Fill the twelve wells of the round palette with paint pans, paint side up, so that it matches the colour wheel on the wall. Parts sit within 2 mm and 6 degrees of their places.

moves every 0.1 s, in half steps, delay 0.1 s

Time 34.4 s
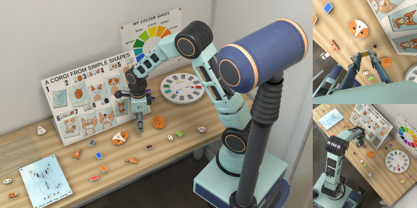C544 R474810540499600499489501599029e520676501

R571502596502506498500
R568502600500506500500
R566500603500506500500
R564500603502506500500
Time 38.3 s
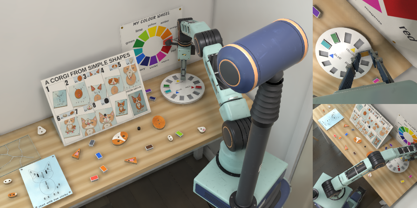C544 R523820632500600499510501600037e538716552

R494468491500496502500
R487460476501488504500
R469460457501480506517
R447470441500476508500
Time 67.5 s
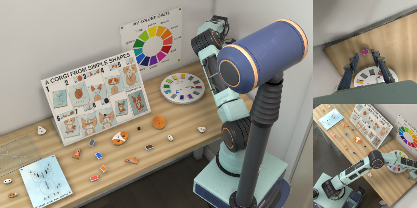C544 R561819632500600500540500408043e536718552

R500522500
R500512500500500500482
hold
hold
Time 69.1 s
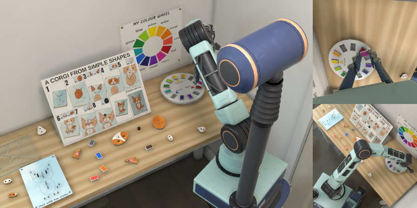C544 R541812606500600500576500435029e524697534

R481520475498486500500
R492514489498494500500
R497508496
hold
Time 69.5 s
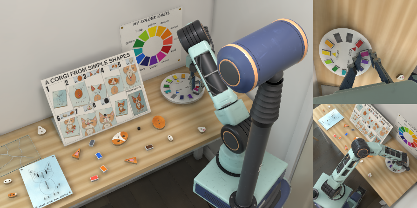C544 R537816601501600500582499442029e522695531

hold
hold
R500502500
R500508498
R497510496
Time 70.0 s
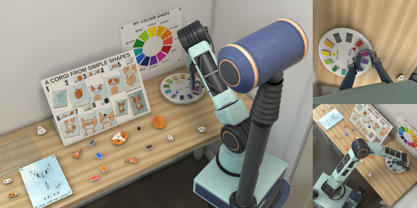C544 R537816601500600499582499442029e522695531

R499512496
R500512498
R500512500
R500510502
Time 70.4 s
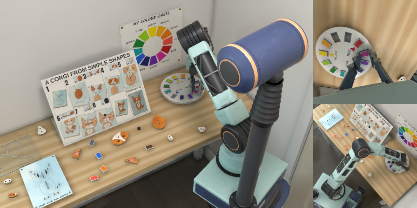C544 R537819601500600499582499442029e522696532

R500508500
hold
R500500500
hold
hold
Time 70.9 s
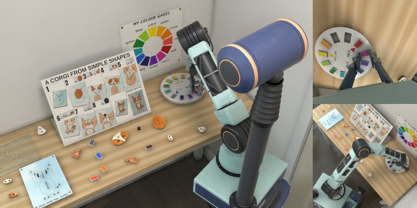C544 R537820601500600499582499442029e522696532

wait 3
R500500498500500500510
R500500498500500500508
hold
hold
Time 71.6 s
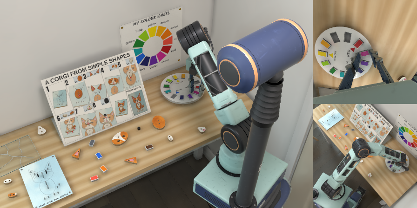C544 R537819601500600500582499442037e522696532

R500494502
R500482502
R494470493500496500500
R481462479500492502500
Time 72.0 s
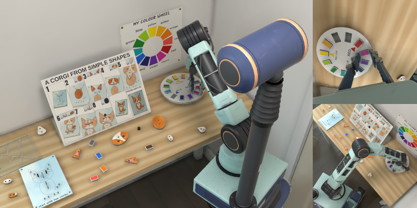C544 R537817601500600500582499442037e522695531

R463462459500488502517
R442472434500482500500
R426484419500480498500
R420492410500480498500
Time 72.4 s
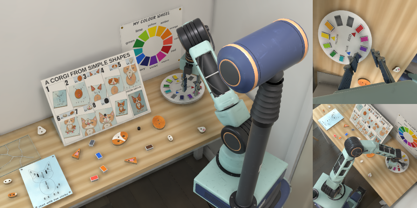C544 R527810590500600500588500452053e521687522

R418498409500478500500
R418500409498478500500
R418500411498480500500
R420500408498480500500e484484440
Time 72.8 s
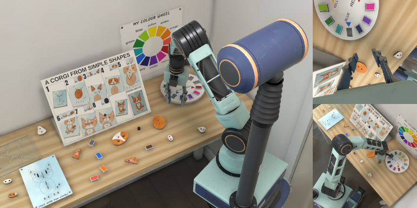C544 R509809571500600500594500466054e517680507

R420500408498478500500
R418500411498478500500
R418500411500480500500
R417500407500478500500
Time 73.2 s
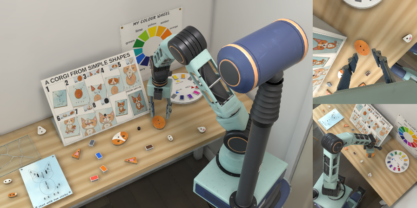C544 R491809552500600500598500482054e514677495

R420500408498478500500
R420500408498480500500
R418500409498480500500
R418500409498478500500
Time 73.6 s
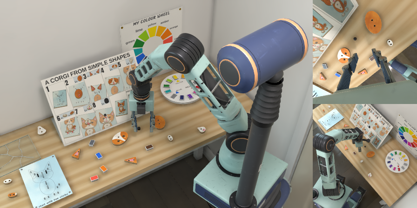C544 R473809532500600500600500497054e511676484

R420500408498478502500
R420500408500480502500e480512453
R418498409500480502500e476518452
R418500409498478500500
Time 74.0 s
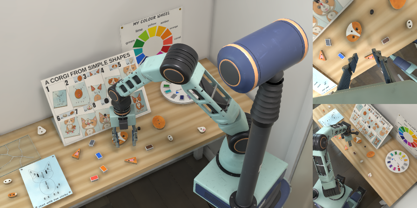C544 R456809513500600501599500513054e507678474

R418502409498478500500
R420506408500478500500
R425508415500480502500
R436514427498482502500
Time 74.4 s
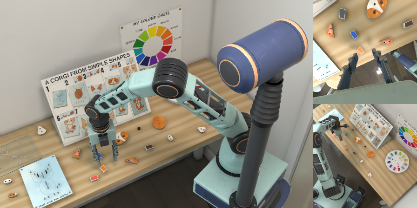C544 R438810493501600501596499529054e501684465

R447516443498484502500
R466518462498488502500
R482512481
R493508493
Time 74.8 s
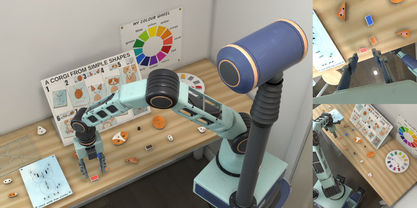C544 R428813483500600500592500539054e495690461

R500504498500500500500
hold
hold
hold
R498516502500498500488
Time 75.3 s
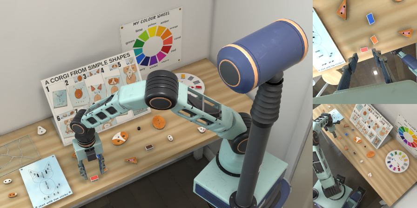C544 R427814482500600500592500539054e495691461

R497530505
R497536507
R499532506
R498522502
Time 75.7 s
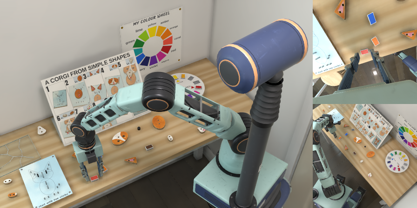C544 R427819483500600500592500540042e492693461

R500512500498500500482
R500504500
hold
hold
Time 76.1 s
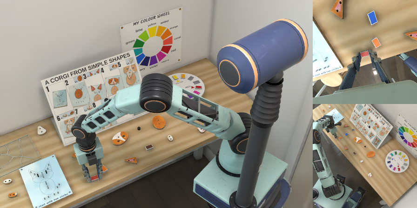C544 R427823483500600499592500540029e491695462

R500484500
R502466502
R513452516
R527448533
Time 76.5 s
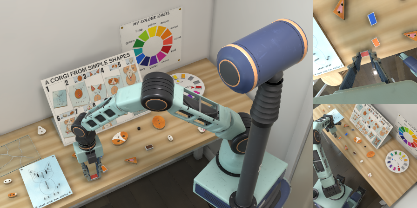C544 R427819483500600499592500540029e492693462

R547458562502500500500
R564472583e535462530
R575486595e532466538
R575496597e527474543
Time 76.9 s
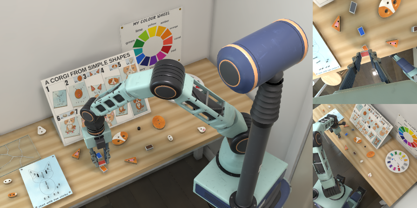C544 R437810495499600500592501540029e500684467

R577500598e526480548
R575500597e524482546
R577500598502498500500e524486546
R577500598
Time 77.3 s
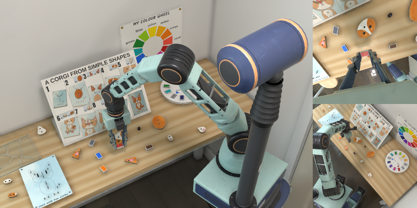C544 R454809516499600500592501540029e506679477

R575500597
R576500599
R575500597
R577500596
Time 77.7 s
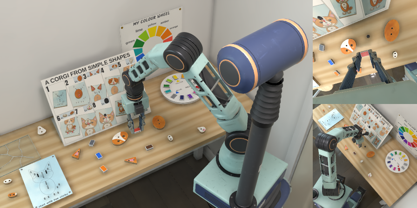C544 R470810537499600500591501541029e511677488

R577500596
R576500599
R576500599
R575500597
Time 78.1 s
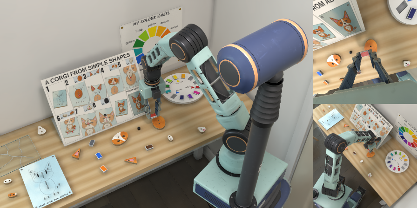C544 R487809558499600500591501540029e516678501

R577500596
R577500598e516520556
R577500598
R576500599502498500500
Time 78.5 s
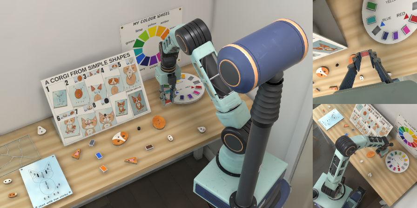C544 R504809578499600500591501541029e520682513

R575500597
R577500596
R575504597
R573510595
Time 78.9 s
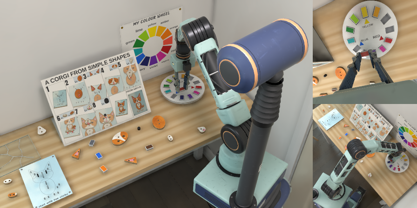C544 R521809599499600499591501541029e526689527

R564518583
R555522570
R536522548
R522520528
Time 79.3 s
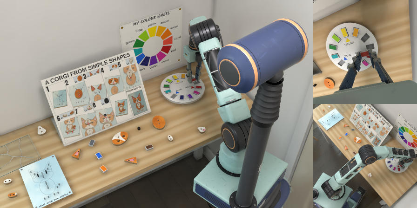C544 R536813617499600499591501541029e533699541

R509514513
R503508504
hold
hold
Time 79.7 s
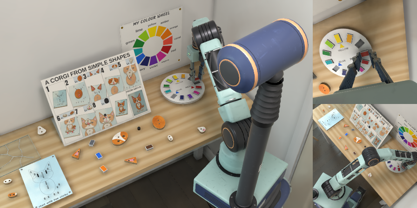C544 R539816621499600500591500541029e535703544

hold
hold
R502504498
R503508495
R501510496
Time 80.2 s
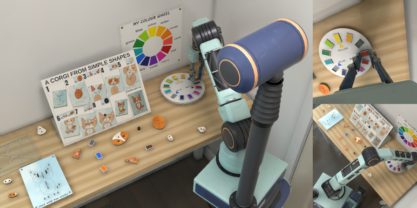C544 R539817621500600500591500541029e535703544

R500510500
R500512500
R500512500
R500508500
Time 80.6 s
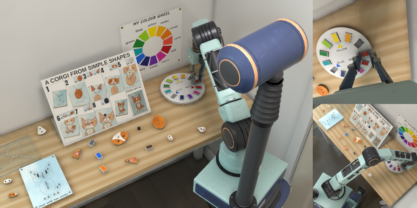C544 R539819620499600500591500541029e534704544

hold
hold
R500502500500500500510
R500502500500500500508
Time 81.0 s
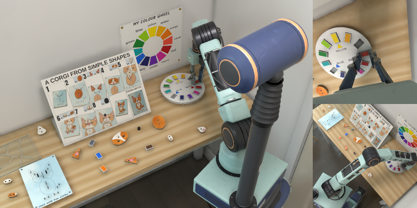C544 R539820620500600500591500541029e534704544

hold
hold
R500500500
R500488500
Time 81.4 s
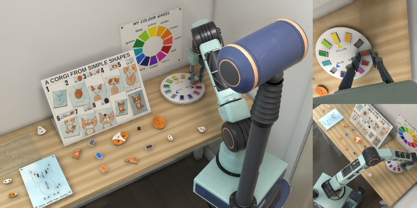C544 R539820620500600500591500541037e534704544

R497474496500498500500
R486462482500490500500e489472478
R472460461500480500517
R449466433500470500500
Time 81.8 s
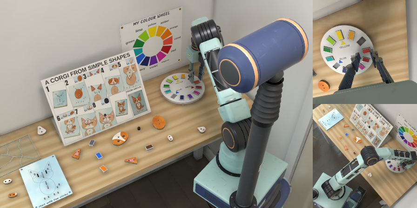C544 R537814618500600500589500546037e534701542

R433478412500464498500
R423490404500462498500
R420496400498460498500
R421500402498462500500
